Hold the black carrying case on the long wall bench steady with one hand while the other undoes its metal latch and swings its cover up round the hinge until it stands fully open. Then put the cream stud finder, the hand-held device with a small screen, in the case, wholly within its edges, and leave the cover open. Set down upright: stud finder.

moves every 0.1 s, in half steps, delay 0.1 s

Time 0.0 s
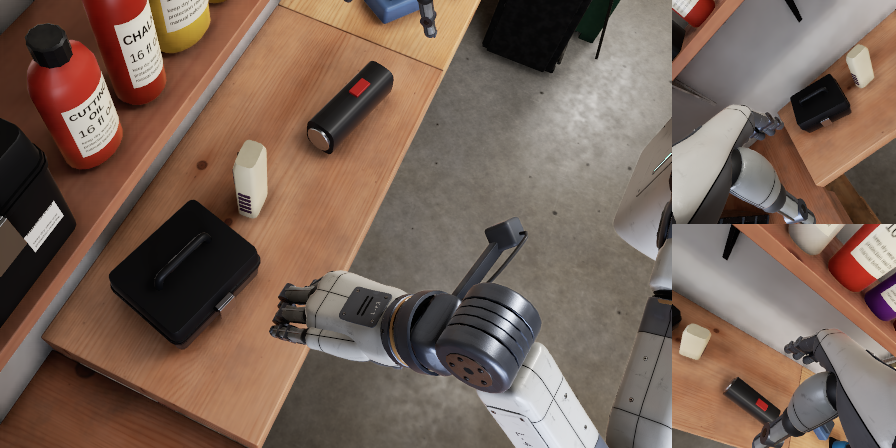C562 R529650403501600500413501550096t515488623i521606624m504606625r487607622l472604602e596618439 L513657299499600500586501450096t515512623i521394624m504394625r487393622l472396602e575651257

hold
R500502500 L500502500
R500510500e500510500 L500510500e500510500
R500520500e500520500 L500520500e500520500
R500528500e500530500 L500528500e500530500
R500536500e500536500 L500536500e500536500
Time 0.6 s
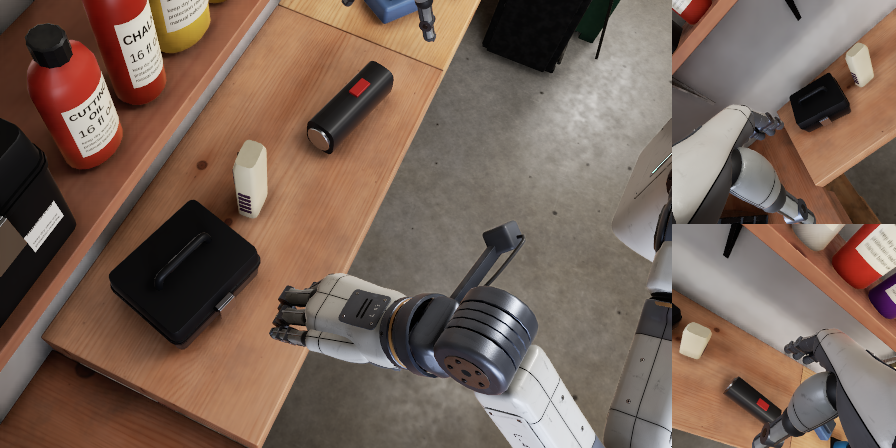C562 R529652403501600500413501550096t515488623i521606624m504606625r487607622l472604602e596621439 L513659299499600500586501450096t515512623i521394624m504394625r487393622l472396602e576654257

R500544500e500542502 L500544500e502542500
R500548500e500544502 L500548500e504546499
R500548500e500544502 L500548500e502544500
R500546500e500544500 L500546500e502544500
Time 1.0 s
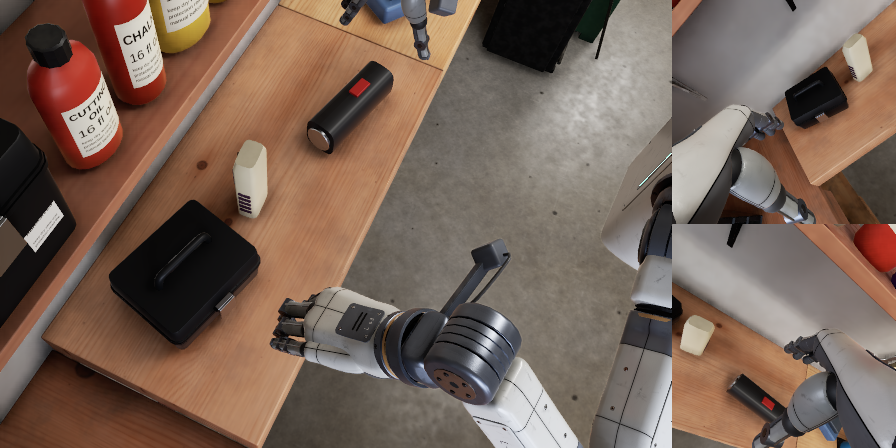C562 R529661403501600500413501550096t515488623i521606624m504606625r487607622l472604602e596629439 L513668299499600500586501450096t515512623i521394624m504394625r487393622l472396602e576663257

R500542500e500542500 L500542500e500542500
R500542500e500542500 L500542500e500542500
R500540500e500542500 L500540500e500542500
R500538500e500540500 L500538500e498540500
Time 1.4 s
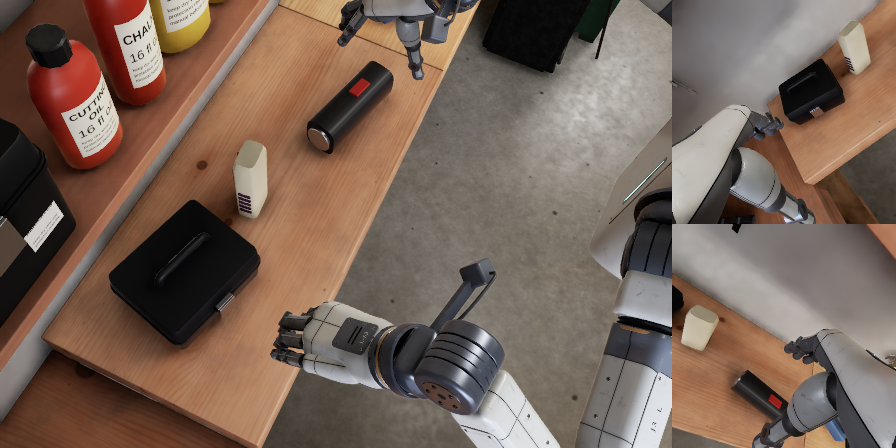C562 R529671403501600500413501550096t515488623i521606624m504606625r487607622l472604602e596639439 L513678299499600500586501450096t515512623i521394624m504394625r487393622l472396602e576672257

R500540500e500540500 L500540500e500540500
R500540500e500540500 L500540500e500540500
R500542500e500540500 L500542500e500542500
R500542500e500542500 L500542500e500542500
